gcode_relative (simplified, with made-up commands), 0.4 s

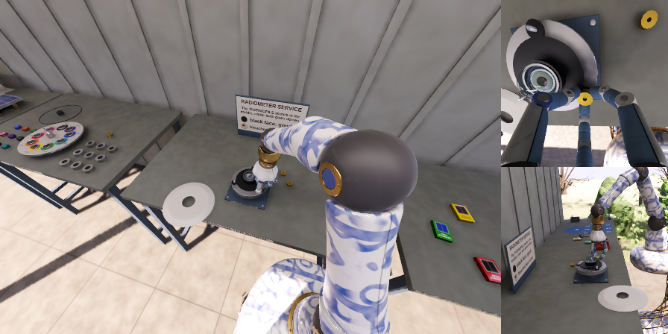R 434 251 88, 5 10 -99, -58 -80 -11, 18, tips 0 -16 146, 15 9 147, -16 9 147. Base. Head 17 48. Camera 16 173 672, 64 19 -74, 29 -96 0

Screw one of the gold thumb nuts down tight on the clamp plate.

G91 G1 X-0.4 Y0.2 Z2.6 A-0.7 B-1.1 C12.7 S21.1
M100 (thumb) 0.0 -11.9 5.2
M100 (index) 16.3 7.7 8.5
M100 (middle) -16.1 8.6 7.6
